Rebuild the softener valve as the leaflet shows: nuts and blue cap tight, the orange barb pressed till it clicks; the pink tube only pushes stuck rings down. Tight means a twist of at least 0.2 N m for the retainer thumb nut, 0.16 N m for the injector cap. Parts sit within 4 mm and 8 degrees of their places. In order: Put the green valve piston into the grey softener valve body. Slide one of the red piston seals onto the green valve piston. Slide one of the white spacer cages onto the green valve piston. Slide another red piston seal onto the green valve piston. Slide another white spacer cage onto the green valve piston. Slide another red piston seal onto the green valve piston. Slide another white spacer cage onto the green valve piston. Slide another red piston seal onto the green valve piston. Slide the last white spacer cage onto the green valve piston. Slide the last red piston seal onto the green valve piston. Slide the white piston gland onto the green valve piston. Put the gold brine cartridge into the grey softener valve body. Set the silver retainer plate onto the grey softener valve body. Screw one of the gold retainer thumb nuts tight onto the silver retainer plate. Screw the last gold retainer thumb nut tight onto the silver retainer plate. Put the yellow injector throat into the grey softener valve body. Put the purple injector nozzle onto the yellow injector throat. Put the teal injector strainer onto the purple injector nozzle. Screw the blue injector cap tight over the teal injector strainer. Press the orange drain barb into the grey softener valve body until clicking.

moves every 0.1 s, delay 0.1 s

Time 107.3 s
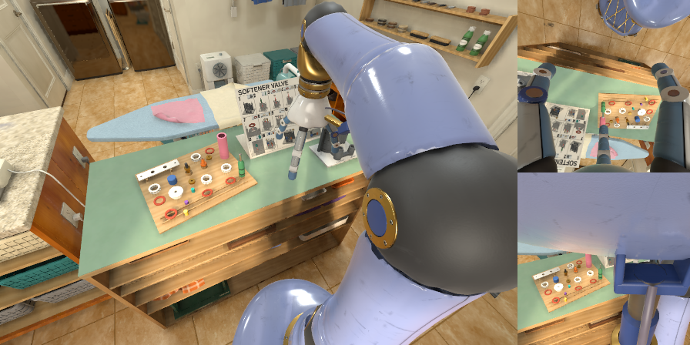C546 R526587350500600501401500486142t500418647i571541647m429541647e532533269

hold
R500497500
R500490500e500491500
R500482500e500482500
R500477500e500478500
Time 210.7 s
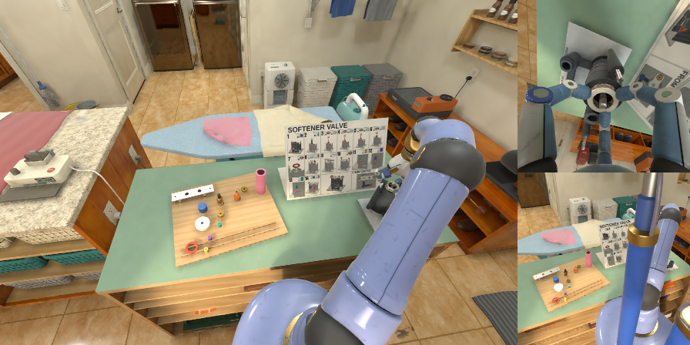C546 R621655380503600501501499600037t500473633i522514632m479514633e578567314

hold
Rt500501500i498499499m502499499
Rt500499500i499500500m501500500
Ri501500500m499500500
Rt500498500i502501500m498501500
Rt500498500i502501500m498501500
Rt500497500i503502500m497502500
Rt500496501i504502500m497502500
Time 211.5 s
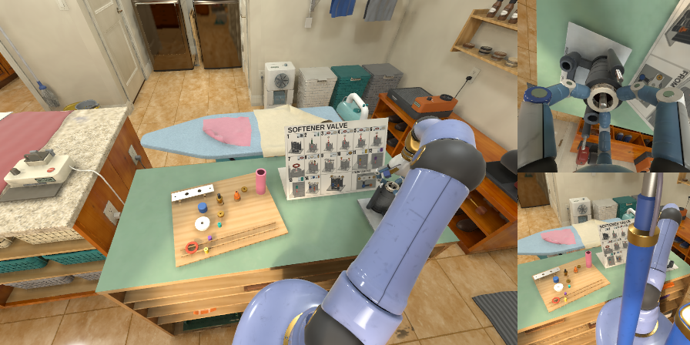C546 R621654380503600501501499600041t500470633i523515632m477515633e578567314

Rt500496501i504503500
R499492500t500496501i504502500
R499478500t500497501i502501500
R494470499t500501500i501499501m498500500
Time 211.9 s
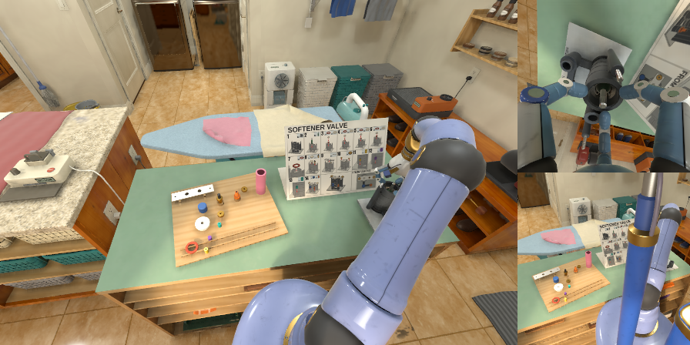C546 R621652380503600501501499600049t500466634i527518632m474517633e577565313

R485472496
R472480493m498499500
R457489490
R447497487499499500500i500499500
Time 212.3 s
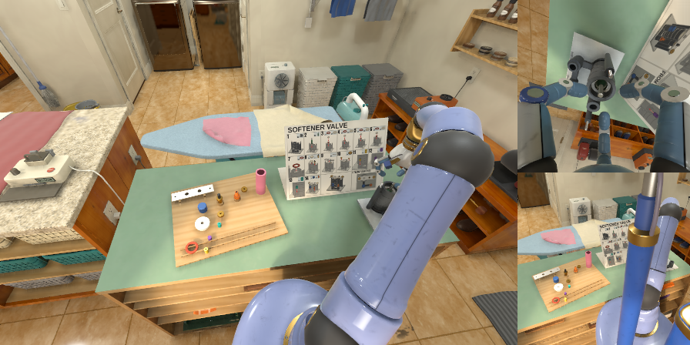C546 R614642379503600502501498600050t500467633i528517633m472517633e572559310

R441503485499497501500
R439508484499497501500e476479483
R437511484499497501500
R437512485499496501500
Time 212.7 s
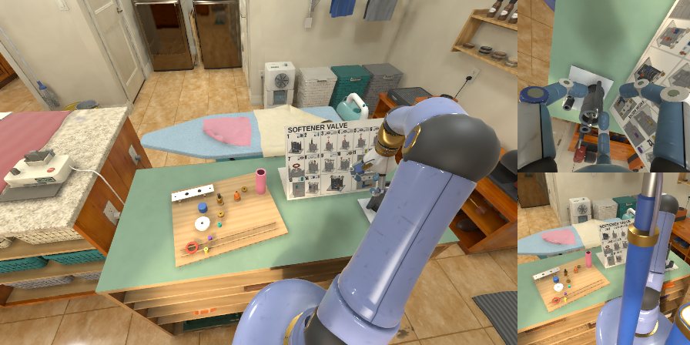C546 R590643373503600502498498600049t500467633i528516633m472516633e561548303

R438512485499496501500
R440512485499496501500
R439512485499495501500
R439512485499495501500
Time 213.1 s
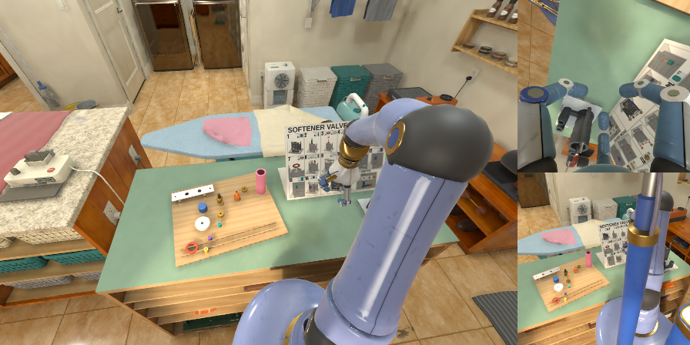C546 R560650365503600501492499600049t500467633i528516633m472516633e548541298

R439512485500494501500
R439512485500494501500
R438512485499495501500
R438512485499495501500
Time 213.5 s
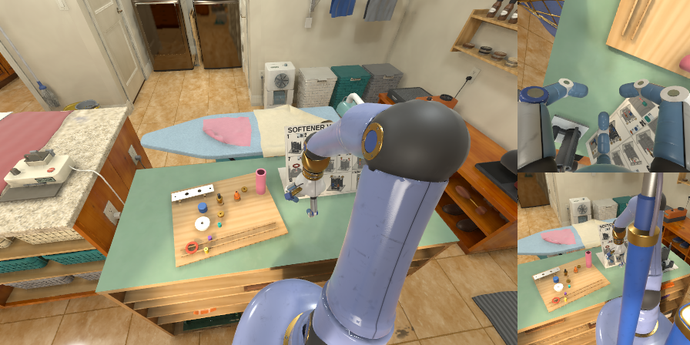C546 R537654360502600501484499599049t500467633i528516633m472516633e541540297

R439512485499495501500
R439512485500494502500
R439512485500495502500
R439512486500495501500e480508514
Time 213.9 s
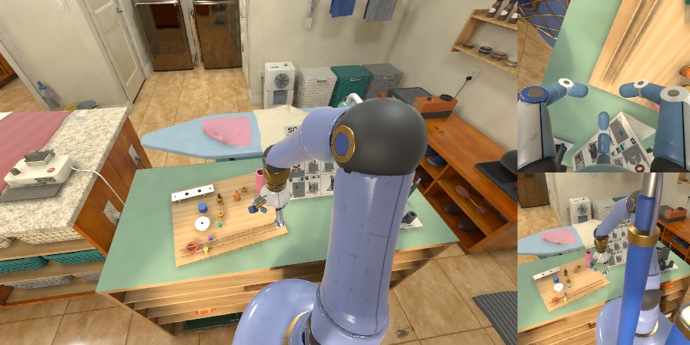C546 R510660353502600501477500597049t500467633i528516633m472516633e533541299

R439513486500495501500
R440512486500496501500
R440512485500497501500
R439512486500497501500
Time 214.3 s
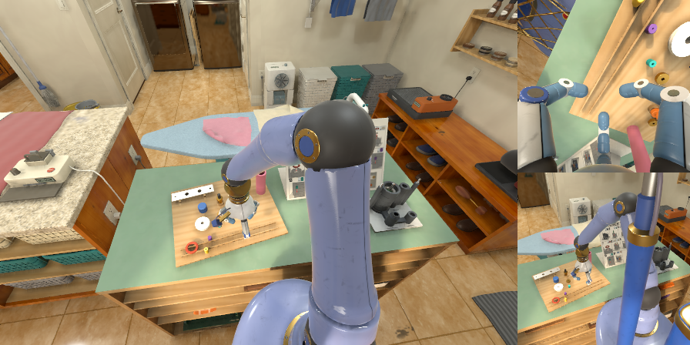C546 R483665347501600500470500595049t500467633i528516633m472516633e522545305

R439512486500497501500
R441513486
R444515487500498501500
R456517490
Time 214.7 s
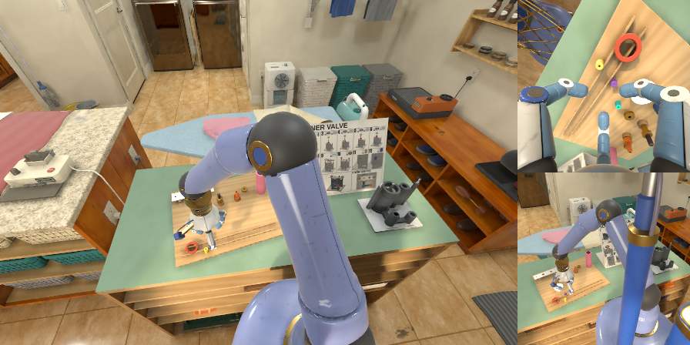C546 R454672340501600500467501594049t500467633i528516633m472516633e503555310

R471519493
R486515497
R495507499
hold
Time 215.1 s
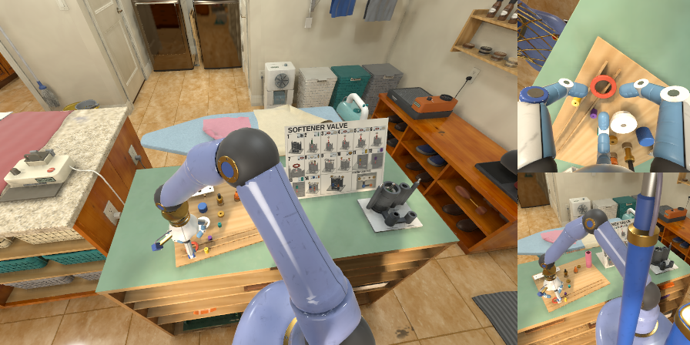C546 R443679337501600500466501594049t500467633i528516633m472516633e496560312

hold
hold
hold
R500506499
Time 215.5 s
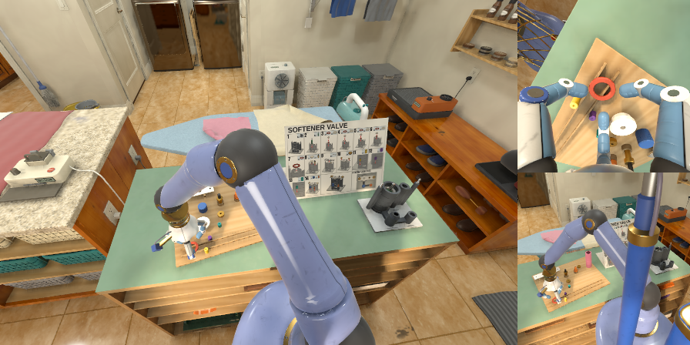C546 R443679337500600500466500594049t500467633i528516633m472516633e496560312

R501512497500500501500
R501513498
R501509499
R500505500
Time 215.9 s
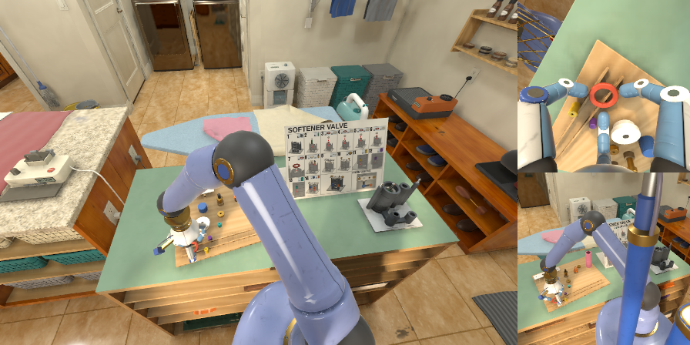C546 R443683336500600500466500594049t500467633i528516633m472516633e494562313

hold
hold
R500499500
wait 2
Rt500505499i496498499m504497499
hold
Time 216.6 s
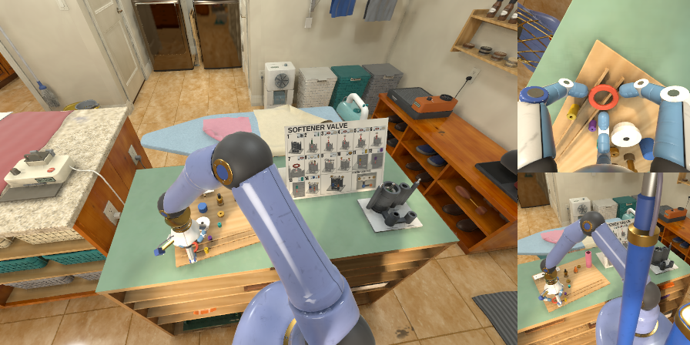C546 R443684337500600500466500594049t500467633i528516633m472516633e494562313

Rm504498500
Ri496498500m504498500
Rt500503500i496498500m504498500
Rt500506500i496498500m504498500
